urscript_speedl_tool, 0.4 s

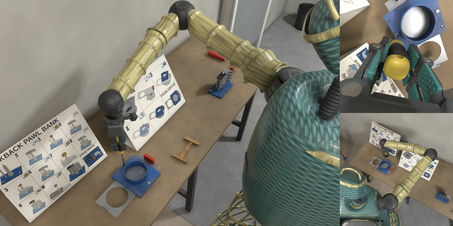R -198 942 706, 0 100 0, 13 0 -99, 31. Base. Camera 2028, 0 74 68, 100 0 0

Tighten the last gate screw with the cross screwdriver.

speedl(in_tool([0.004, -0.002, 0.000, 0.00, 0.00, 1.94]), a=5)
rq_move(232)
set_base([0.000, 0.000, 0.000])
